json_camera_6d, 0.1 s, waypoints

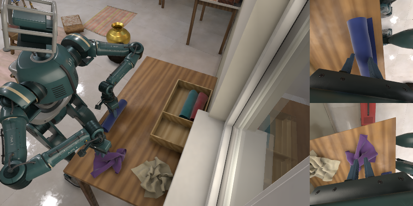R -259 242 1029, -7 65 76, -92 -33 20, 16. L -252 61 1297, 3 68 73, -66 -53 52, 40. Base. Camera 1102, 6 -65 -76
{"right": {"position": [-0.259, 0.242, 1.029], "rotation": [-0.383, 0.685, -0.620, -0.922, -0.331, 0.204], "gripper": 0.016}, "left": {"position": [-0.252, 0.061, 1.297], "rotation": [-0.746, 0.506, -0.432, -0.665, -0.532, 0.524], "gripper": 0.040}, "base": [0.000, 0.000, 0.000]}

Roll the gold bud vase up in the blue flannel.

{"right": {"position": [-0.258, 0.242, 1.029], "rotation": [-0.383, 0.685, -0.620, -0.922, -0.331, 0.204], "gripper": 0.016}, "left": {"position": [-0.259, 0.060, 1.299], "rotation": [-0.745, 0.508, -0.432, -0.666, -0.527, 0.528], "gripper": 0.040}, "base": [0.000, -0.001, 0.000]}
